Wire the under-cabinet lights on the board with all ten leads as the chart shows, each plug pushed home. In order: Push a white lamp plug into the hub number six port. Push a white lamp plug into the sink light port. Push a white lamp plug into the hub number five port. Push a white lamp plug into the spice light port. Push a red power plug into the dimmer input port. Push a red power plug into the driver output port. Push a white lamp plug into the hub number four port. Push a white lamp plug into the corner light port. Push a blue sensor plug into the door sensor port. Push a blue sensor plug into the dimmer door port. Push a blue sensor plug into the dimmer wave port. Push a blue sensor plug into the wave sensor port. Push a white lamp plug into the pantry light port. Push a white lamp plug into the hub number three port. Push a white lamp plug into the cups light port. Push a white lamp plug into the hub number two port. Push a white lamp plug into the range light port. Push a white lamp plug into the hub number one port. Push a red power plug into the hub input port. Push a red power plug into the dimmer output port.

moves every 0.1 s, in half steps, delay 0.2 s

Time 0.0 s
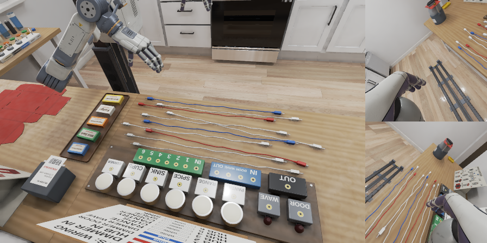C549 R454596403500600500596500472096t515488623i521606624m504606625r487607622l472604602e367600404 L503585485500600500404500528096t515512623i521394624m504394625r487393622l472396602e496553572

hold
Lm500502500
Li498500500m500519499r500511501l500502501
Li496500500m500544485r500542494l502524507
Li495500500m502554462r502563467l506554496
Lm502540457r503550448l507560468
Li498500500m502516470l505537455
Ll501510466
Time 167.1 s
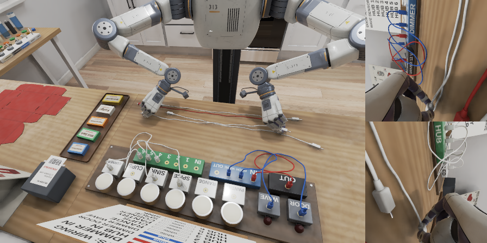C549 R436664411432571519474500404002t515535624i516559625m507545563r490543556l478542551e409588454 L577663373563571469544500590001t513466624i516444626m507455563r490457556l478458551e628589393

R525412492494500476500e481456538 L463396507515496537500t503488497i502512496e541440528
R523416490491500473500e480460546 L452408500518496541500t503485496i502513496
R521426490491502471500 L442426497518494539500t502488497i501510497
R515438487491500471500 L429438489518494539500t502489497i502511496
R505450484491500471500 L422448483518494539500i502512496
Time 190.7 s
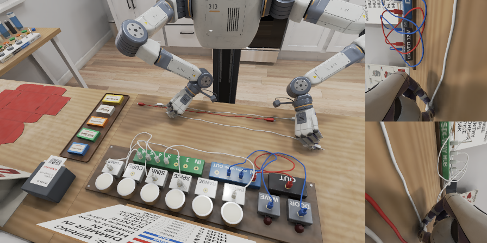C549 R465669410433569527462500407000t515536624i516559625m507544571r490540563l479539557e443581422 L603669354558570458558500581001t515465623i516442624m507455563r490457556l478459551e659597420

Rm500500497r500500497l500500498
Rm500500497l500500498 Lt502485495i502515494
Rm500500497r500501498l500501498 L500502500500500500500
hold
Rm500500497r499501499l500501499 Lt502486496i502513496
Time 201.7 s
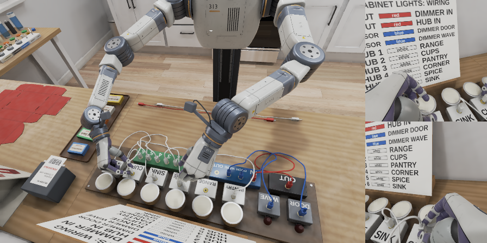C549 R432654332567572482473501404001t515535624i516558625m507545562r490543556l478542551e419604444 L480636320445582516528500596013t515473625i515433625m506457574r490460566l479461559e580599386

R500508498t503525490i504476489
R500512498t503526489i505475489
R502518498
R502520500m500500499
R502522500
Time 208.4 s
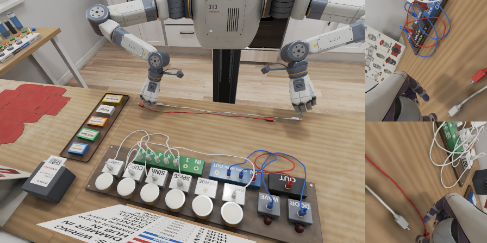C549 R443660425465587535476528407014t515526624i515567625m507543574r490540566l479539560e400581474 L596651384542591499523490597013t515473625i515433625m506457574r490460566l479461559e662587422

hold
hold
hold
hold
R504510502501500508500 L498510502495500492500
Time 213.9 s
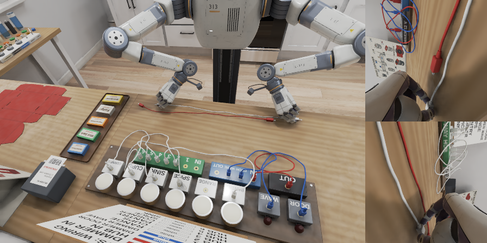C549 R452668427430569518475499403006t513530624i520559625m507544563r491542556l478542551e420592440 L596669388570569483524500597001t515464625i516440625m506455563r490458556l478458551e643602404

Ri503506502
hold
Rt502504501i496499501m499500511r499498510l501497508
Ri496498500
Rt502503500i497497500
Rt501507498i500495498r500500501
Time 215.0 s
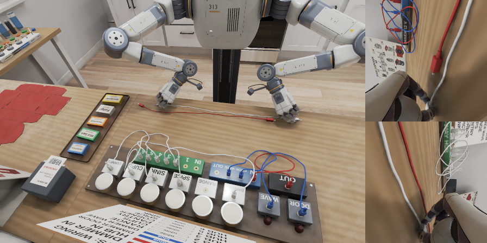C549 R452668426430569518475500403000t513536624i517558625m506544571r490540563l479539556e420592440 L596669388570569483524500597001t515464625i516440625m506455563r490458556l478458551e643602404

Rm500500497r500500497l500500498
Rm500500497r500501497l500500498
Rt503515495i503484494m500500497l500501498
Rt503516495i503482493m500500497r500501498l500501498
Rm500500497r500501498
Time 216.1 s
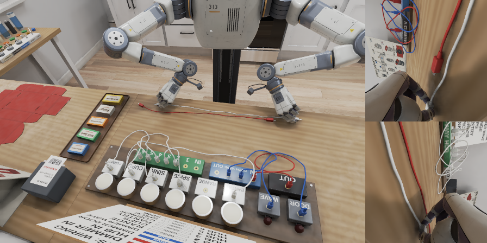C549 R452668427431570518475500403001t511535624i516557625m506545563r490542557l478541551e420592440 L596667388570570483524500597001t515464625i516440625m506455563r490458556l478458551e643601404

R513416467494502482500 L456398458509500529500
R512422459494500478500i501493498e473440537 L453400466511500535500
R514422457492500475500e470440543 L448408479512502539500
R515424462491500471500e471446551 L445420489510502541500
R511434471491502469500 L439436496510502541500
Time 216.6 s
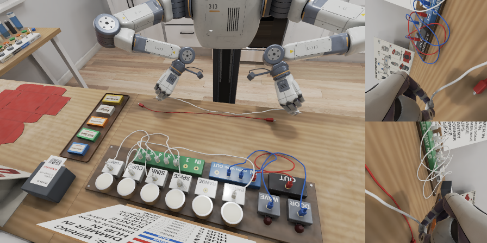C549 R455650420440579515475500403002t511534624i516557625m506545563r489543556l478542551e414577447 L586645381553584488524499597001t515464625i516440625m506455563r490458556l478458551e649588407

R506448475491500469500 L436446502512500541500
R500462478491500469500 L434454508512500541500
R496470478491500469500 L433456512512500541500
R492476483491502469500 L430458504512500541500e494484497
R493478487491502471500 L423458491512500541500
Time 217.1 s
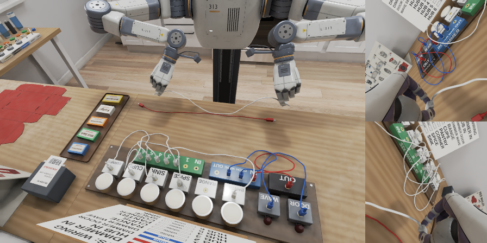C549 R458638414459591510475500403002t511534624i516557625m506545563r489543556l478542551e408572458 L572632381526596494525499597001t515464625i516440625m506455563r490458556l478458551e649584407

R493480491491500471500 L410466482512502541500t501490497r500499499
R495482492491500469500 L398474479510502539500t501491497
R493482491491500469500 L390486484509502537500t501490497
R491480485491500469500 L384492489509500535500t502488496i502511497e438514456
R490482477491500469500 L383498493509500533500t502487495i502513496e430516456
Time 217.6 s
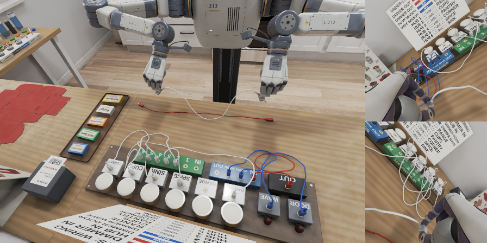C549 R458633410483598504474500403002t511534624i516557625m506545563r489543556l478542551e401573474 L551623379493600503526499596001t515464624i516440625m506455563r490457556l478458551e644582403

R487480471491502469500 L383500493509500531500t502485495i503515495e426518459
R487482467491502469500 L383500493509500531500t502484494i503517494
R487480465491502471500 L381500491507500533500t502482493i503519493
R487484467491500471500i502491497 L383502491507500533500
R487482467489500469500i502492497 L384502487507500533500
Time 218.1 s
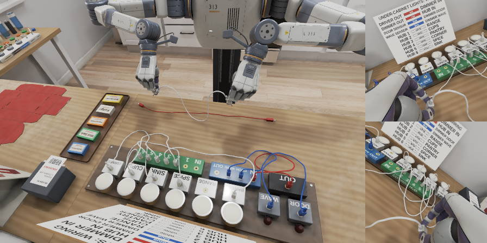C549 R457628405508600498473500404002t511534624i516557625m506545563r489543556l478542551e398576487 L523622377468594510527499596000t515463624i517440626m506455563r490457556l478458551e628587393

R485484465489500469500 L393506468509500529500i503518493e432536482
R484484461489502469500t502509498i501492497 L406514444507500528500e445536489
R483490451491502471500t501508498i500493497 L430520414504500524500e457528494
R482496439491502471500t502508498 L452526394504500520500
R481508425494500476500 L465530383503500516500
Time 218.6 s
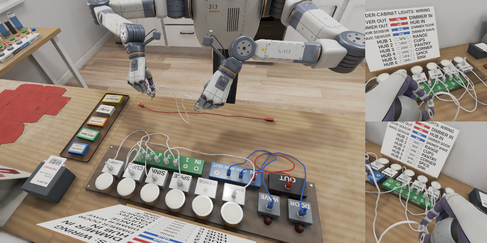C549 R454624395534593490473500404002t511534624i517556625m506545563r489543556l478542551e397579493 L494623369444581517528499596000t515463624i517440626m506455563r490457556l478458551e610597387

R479520420494500482500t502509498i501492498e506496451 L469532382503500514500
R478526416495500486500t502508498i501493498e507496443 L469542386501498512500
R476528416495502488500t502510498i502490497e510506437 L474558398501498512500
R478528416497502490500t502511497i502488496e512512435 L485584429
R478530418497500490500t502513496i502486495e514512436 L494604460
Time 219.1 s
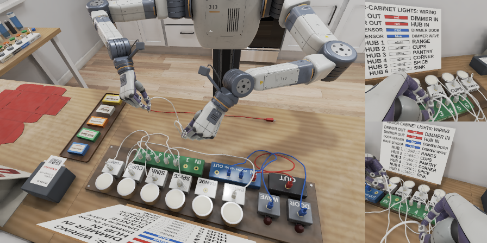C549 R451626379548587487473500404002t511534624i516557625m506545563r489543556l478542551e398579484 L485629346436574519528499596000t515462624i517440626m506455563r490457556l478458551e602601386

R484524431497500492500t503515495i502485494 L501598484
R487516451497500494500t504517494i503484493 L501572494t503483494
R494508474t504517494i503483492 L502538500t503486495i501516494
R495502490498502498500t504512496i502488495 Lt503491497i501510496m500500499
Rt503507498i501494498 Lt502493498i501508497
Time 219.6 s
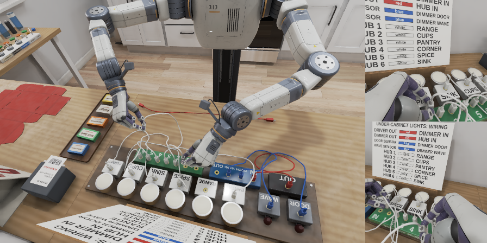C549 R447632362555582485473501404001t510535624i516556625m506545562r489543556l478542551e401581471 L483649336433572519528500596000t515462624i517440626m506455563r490457556l478458551e596610388

Rt504508498
hold
Li501508498m500500501
hold
hold
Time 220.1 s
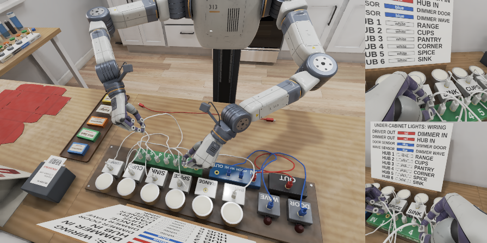C549 R446632360555582484472500404002t510534624i516556625m506545563r489543556l478542551e402582470 L483651336433572519528500596001t516464624i516440625m506455562r490457556l478458551e596611389

L500500500500500502500
L502506498500500504500
L504512498501500506500
L504514498
L502512500
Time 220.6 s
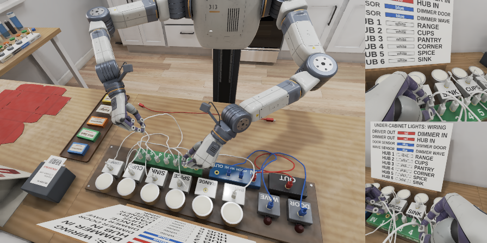C549 R446632360555582484472500404002t511534624i516557625m506545563r489543556l478542551e402582470 L483651336433571519528501596001t516464624i516440626m507455563r490457556l478458551e597612389

L500510500
L498510502
L498510500
L500510500
hold
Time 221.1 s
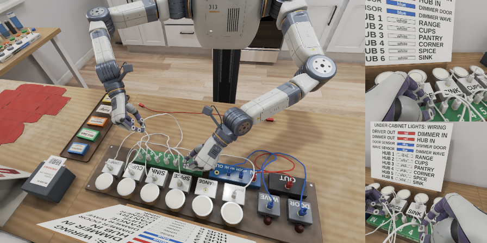C549 R446632360555582484472500404002t511534624i516557625m506545563r489543556l478542551e402582470 L484654336431570519528501596001t516464624i516440626m507455563r490457556l478458551e597614390

Lt499492497i501509497
hold
hold
Lt501490497i502510497
Lt501487496i502513496
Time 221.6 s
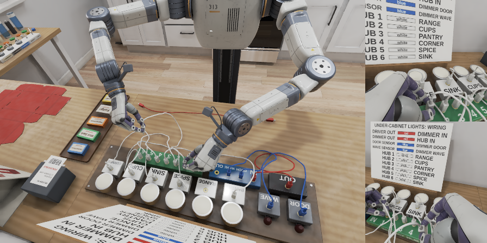C549 R446632360555582484472500404002t511534624i516557625m506545563r489543556l478542551e402582470 L484655336431570519528501596001t515464624i516440625m507455563r490457556l478458551e597614390

L500506500t501481493i503519493e500494498
L498510500t502478491i504523490
R500500500 L498514500t502476490i505525489
L498518500
L500518500
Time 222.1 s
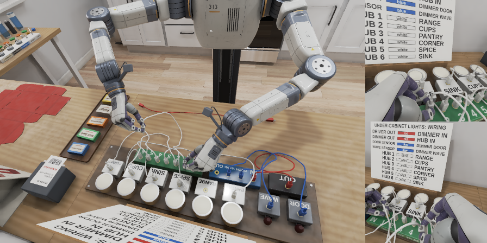C549 R446632360555582484472500404002t511534624i516557625m506545563r489543556l478542551e402582470 L484655336431570519528501596000t516463624i516441625m507455563r490457556l478458551e597614389

L500522500
L500524500
L500526500
L500524500
hold
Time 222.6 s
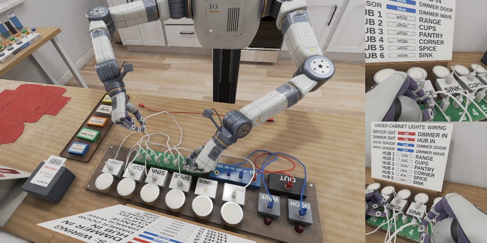C549 R447632361555582484472500404002t511534624i516557625m506545563r489543556l478542551e402582470 L484657336431570519528502596000t517463624i516441625m507455563r490457556l478458551e596615390

hold
L500516500t500477491i505523490
L500510500t500489496i502511496
L500502500t500501500i500499500
L500500500t500502500i500498500
R504500498 L500498500t500504500i500496500
R526496494500500498500 Lt499508500i499493500m500501503r500501502l500501502
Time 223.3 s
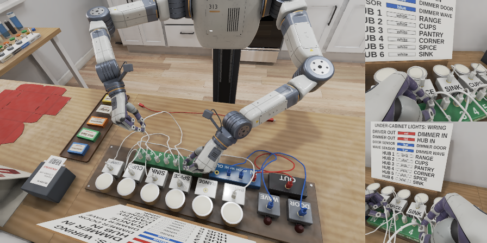C549 R446632361555582484472500404002t511534624i516557625m506545563r489543556l478542551e401582470 L484657336431570519528501596002t517464624i516440625m507455563r490457556l478458551e596615390

R551492487500500496500 L500494500t498508500m500502504r500501504l500501503
R583492480501500492500 L510488497t499505500i500497500m500503505r500503505l501503504
R600494479501500490500 L522474494m500500506r500501506l501501505
R615498479501500490500e525492443 L539446488l500500503
R617498481499500490500e527494443 L553422485498500498500m500499504r500499503l500500503
